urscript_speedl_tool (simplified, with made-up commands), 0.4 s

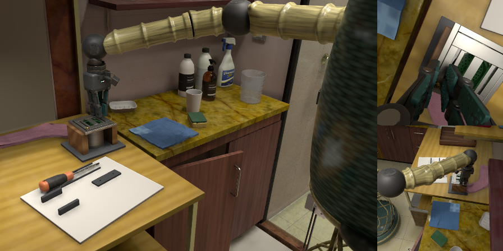R -290 514 1162, 1 100 -1, -60 0 -80, 15. Base. Camera 635, 3 43 90, 100 -6 0

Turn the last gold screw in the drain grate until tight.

speedl(in_tool([-0.012, -0.027, -0.001, 0.05, 0.01, -1.88]), a=5)
rq_move(221)
set_base([0.000, 0.000, 0.000])
